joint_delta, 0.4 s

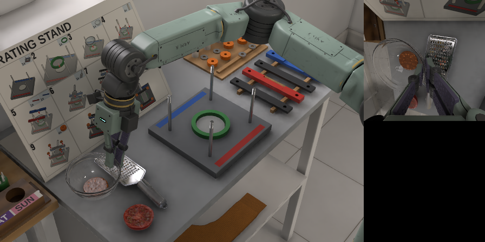R joints -10 100 -87 89 -78 79 79, 526 514 53, -8 24 -97, 32 -91 -25, 4. Torso joints 583. Base. Camera -204 772 882, 63 -38 -68, -51 -86 0

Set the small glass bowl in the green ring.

R509528528497528527497496 B500500500
